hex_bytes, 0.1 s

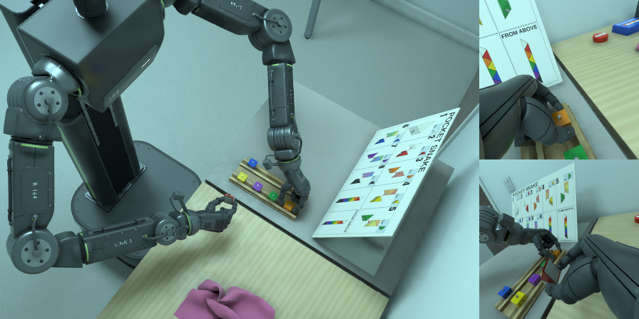R 35 1201 506, 40 49 78, 90 -7 -42, 10, tips 12 23 104, 13 54 106, 5 38 53, -9 36 47, -18 35 43. L 204 1261 524, -26 88 -40, -83 0 55, 17, tips 13 -19 105, 12 -60 105, 6 -37 63, -8 -34 55, -17 -33 50. Base. Camera 1292, 5 88 47, 100 -5 0

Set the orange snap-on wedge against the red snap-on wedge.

800800800800800800FFF800800800800800800800800800800800800800800800800800800800800800DF98017E4800804821801800800800800800800800800800800800800
